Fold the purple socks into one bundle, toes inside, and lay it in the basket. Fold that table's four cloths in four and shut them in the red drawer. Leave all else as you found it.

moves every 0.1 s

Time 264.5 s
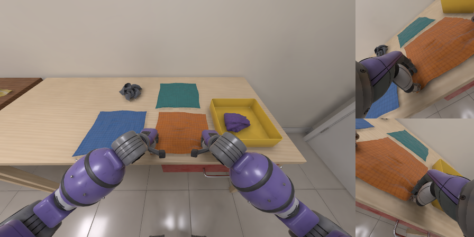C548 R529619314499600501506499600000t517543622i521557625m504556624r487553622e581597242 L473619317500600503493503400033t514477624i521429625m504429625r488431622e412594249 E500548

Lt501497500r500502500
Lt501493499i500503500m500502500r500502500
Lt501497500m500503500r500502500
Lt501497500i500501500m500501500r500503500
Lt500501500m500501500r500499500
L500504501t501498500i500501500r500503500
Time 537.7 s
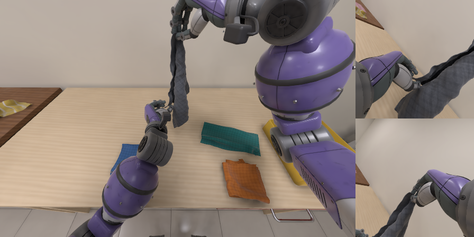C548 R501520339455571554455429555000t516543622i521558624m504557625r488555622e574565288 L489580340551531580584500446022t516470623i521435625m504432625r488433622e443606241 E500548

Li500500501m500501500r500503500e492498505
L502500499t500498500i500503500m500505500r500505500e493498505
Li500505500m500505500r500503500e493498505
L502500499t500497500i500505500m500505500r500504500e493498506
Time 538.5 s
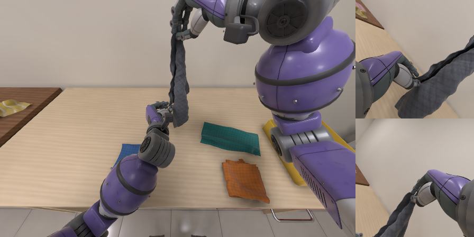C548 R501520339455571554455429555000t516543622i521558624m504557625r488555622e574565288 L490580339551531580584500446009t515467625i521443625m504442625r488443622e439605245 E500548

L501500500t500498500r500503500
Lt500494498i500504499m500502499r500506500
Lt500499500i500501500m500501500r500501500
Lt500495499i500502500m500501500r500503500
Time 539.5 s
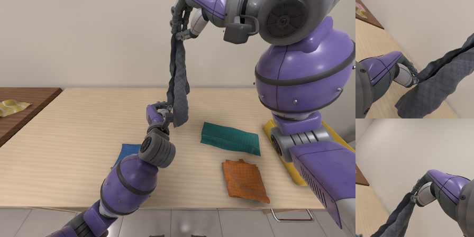C548 R501520339455571554455429555000t516543622i521558624m504557625r488555622e574565288 L490580339551531580584500446000t515459624i521446625m504446625r487450622e438605245 E500548

Lt500501500i500501500r500501500
hold
Lr500501500
R500500500500501501500 L496498501500502501500
L490496501499504503500
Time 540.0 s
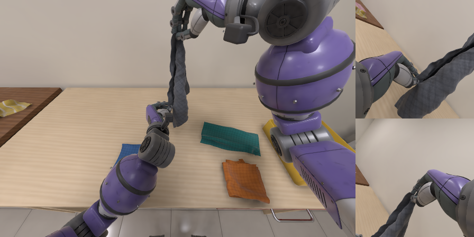C548 R501520340455571555456429555000t516543622i521558624m504557625r488555622e574565288 L490580339552532579583501445000t515461624i521446625m504446625r487451622e437604245 E500548

R501500501499501501500 L483493502498506506500t501500500
R502500501498502501500 L478490502497508508500
R503501502498502502500 L477489503497509509500e462484512
R503500502498502502500 L478489503497509509500
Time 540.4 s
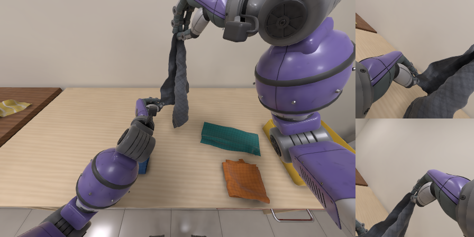C548 R501520340455571554459429557000t516543622i521558624m504557625r488555622e574565288 L482576340556540572577507436000t515461624i521447625m504446625r487451622e425600249 E500548

R504501502498502502500 L480488504496510509500
R504501502498502502500 L483488504496510509500
R504501502498502502500 L485488504498508510500
R504501502498502502500 L488488503499507511500
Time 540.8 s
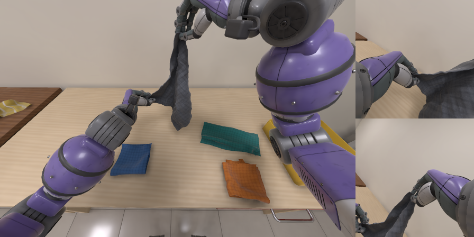C548 R503521341454571553463430561000t516543622i521558624m504557625r488555622e574566288 L474572341559552562566514426000t515461624i521447625m504446625r487451622e411592254 E500548

R505501502497503502500 L490487503499506512500
R506501502497503502500 L491488504499506512500
R507502503497503502500 L491488504500506512500
R507503503497503502500 L491488503500506513500e484479511
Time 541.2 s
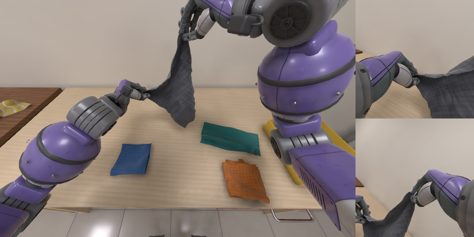C548 R505521342454572552467432565000t516543622i521558624m504557625r488555622e574567287 L470567343554562556555525420000t515461624i521447625m504446625r487451622e404584259 E500548

R507503503497502502500 L492487503499505512500e485479512
R508503504498502502500 L493487504499505512500
R509503504498503502500 L494487504500506512500
R509504504497503503500 L495487503500506513500
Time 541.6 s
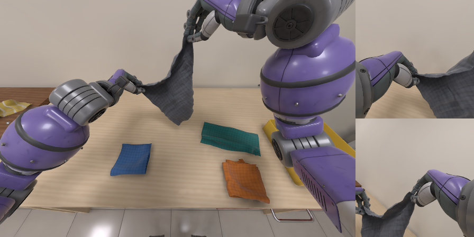C548 R509523343454572551472433569000t516543622i521558624m504557625r488555622e575568286 L466562344546572552543533416000t515461624i521447625m504446625r487451622e399575264 E500548

R509505503497503503500 L496486503500506512500
R510505504497503502500 L497486504500506512500
R511505504497503502500 L499485504500505512500
R511507504497503503500 L500485503502504512500
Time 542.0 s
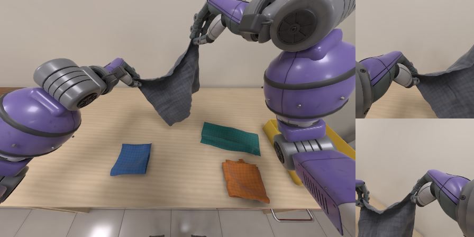C548 R513525345453573550478435573000t516543622i521558624m504557625r488555622e577569284 L465556346536579549529540413000t515461624i521447625m504446625r487451622e398568269 E500548

R512509504497504504500 L502484503503504512500
R513512504497505505500 L503484504504504512500
R514515505497505505500 L505484505505504512500
R515518506497505505500 L507483505505504512500
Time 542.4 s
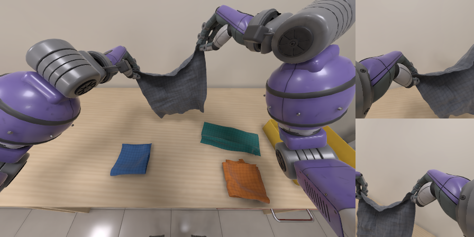C548 R519530346451572550487437577000t516543622i521558624m504557625r488555622e578574280 L465549347525582552516549414000t516461624i521446625m504446625r487451622e399563275 E500548

R516520505497505505500 L509482505505504512500
R517521505497505505500 L509482505506504512500
R515518505497504504500 L509485504505504510500t499500500
R511514504498503503500 L507488503503503507500e504489509
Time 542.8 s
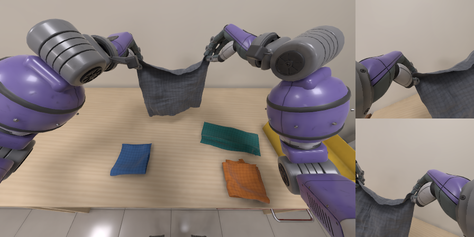C548 R525538349450570550497440580000t516543622i521558624m504557625r488555622e580580273 L469542350514581557501558418000t515461624i521446625m504446625r487451622e402558281 E500548

R506508502499502502500 L504493502
L501497501501500501500
L500500500
R500500500
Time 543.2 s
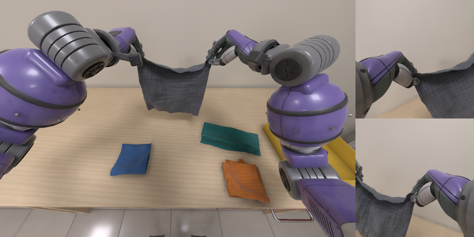C548 R527540349449570551499441581000t516543622i521558624m504557625r488555622e581582271 L470540350512580558499559419000t515462624i521447625m504446625r487451622e403557282 E500548

hold
hold
hold
hold
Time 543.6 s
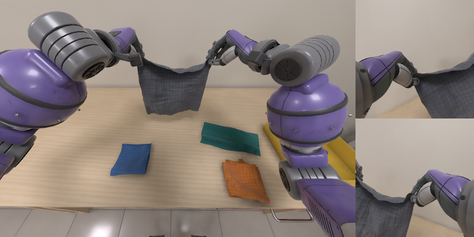C548 R527540349449570551499441581000t516543622i521558624m504557625r488555622e581582271 L470540350512580558499559419000t515462624i521447625m504446625r487451622e403557282 E500548

hold
hold
hold
hold
